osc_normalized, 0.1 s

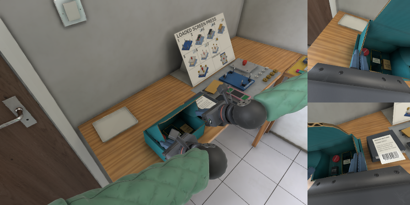R 808 -99 129, 80 14 -58, 16 -99 -2, 2. L 774 88 106, 83 17 -53, 22 -98 2, 2. Base. Camera 462 251 639, 67 -30 -68, -48 -87 -9

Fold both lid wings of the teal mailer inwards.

[0.000, 0.000, 0.000, 0.000, 0.000, 0.000, 0.93, 0.005, 0.005, -0.007, 0.000, 0.000, 0.000, 0.93, 0.000, 0.000, 0.000]
